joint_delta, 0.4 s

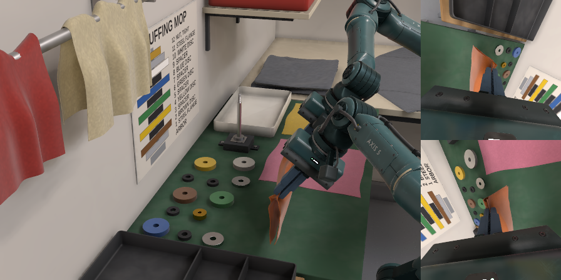R joints 118 0 -102 102 -100 79 13, 435 84 146, 57 1 -82, -82 -1 -57, 2. L joints 106 75 -93 134 72 -78 -29, 434 274 144, 57 -1 -82, 82 0 57, 2. Torso joints 275. Base. Camera 289 1170 700, 28 -85 -44, -95 -30 -1

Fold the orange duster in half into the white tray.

R500501500501501501500498 L500498500500499497502498 B501496500
